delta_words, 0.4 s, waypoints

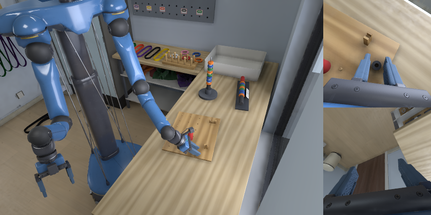R -459 762 473, 11 93 -36, 78 15 61, 94. L 139 973 797, 71 71 2, 3 0 -100, 32. Base. Camera 1003, -4 63 78, 100 6 0

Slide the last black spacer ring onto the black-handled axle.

R right 0 L right 0 tipaway 0 close 32 B500500500
